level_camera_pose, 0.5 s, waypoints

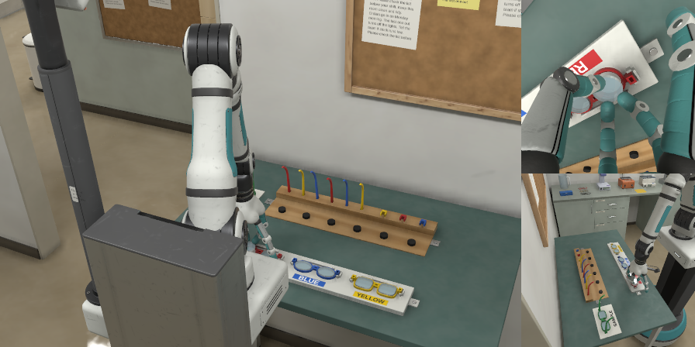R -89 1098 1346, 3 100 0, 45 -2 89, 23, tips 0 -19 146, 89 -29 145, 12 16 146, -12 16 147, -89 -29 145. Base. Camera 1146, -3 55 84, 100 5 0
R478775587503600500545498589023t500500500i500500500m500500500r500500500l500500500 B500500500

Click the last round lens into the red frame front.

R478778587503600500544498590008t500508496m495494496r505493496
